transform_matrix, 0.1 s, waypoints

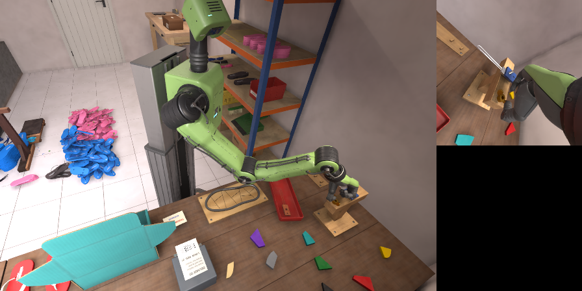R 651 -62 187, 20 -24 -95, 76 65 0, 16, tips 17 25 107, 17 68 108, 7 44 74, -10 41 66. Base. Camera 397 -666 831, -27 70 -66, 92 39 4
matrix: -0.619 0.759 0.202 0.651 0.721 0.652 -0.237 -0.062 -0.311 -0.001 -0.950 0.187; gripper: 0.016; thumb: 0.017 0.025 0.107; index: 0.017 0.068 0.108; middle: 0.007 0.044 0.074; ring: -0.010 0.041 0.066
base: 0.000 0.000 0.000

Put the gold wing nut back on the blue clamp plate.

matrix: -0.621 0.757 0.201 0.651 0.719 0.653 -0.236 -0.063 -0.310 -0.002 -0.951 0.163; gripper: 0.014; thumb: 0.017 0.025 0.106; index: 0.018 0.065 0.107; middle: 0.007 0.044 0.073
